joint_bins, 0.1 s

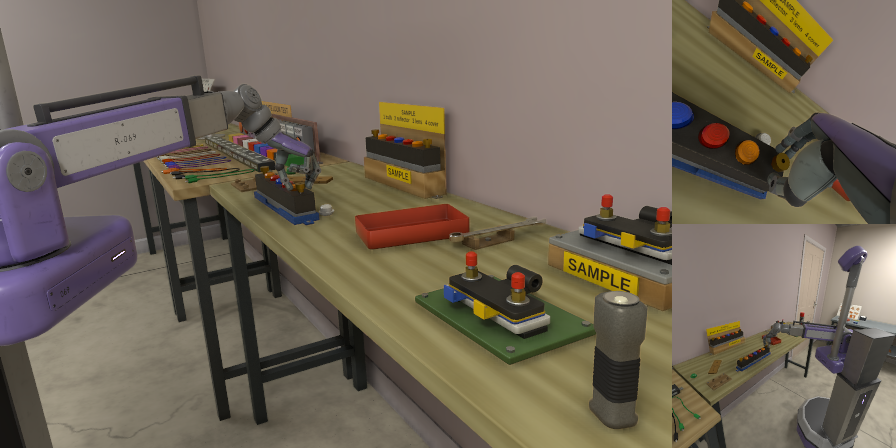R joints -68 93 87 -27 -68 50, 360 580 91, 0 -1 -100, 92 38 -1, 30, tips 15 25 122, 24 70 123, 6 70 123, -8 30 74, -18 32 66. Torso joints 668. Base. Camera 671 -712 387, -17 94 -29, 99 15 -8

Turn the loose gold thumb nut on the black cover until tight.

137 128 125 161 138 70 80 128 128 128 128 128 128 128 128 128 128 128 129 128 128 129 128 128 128 128
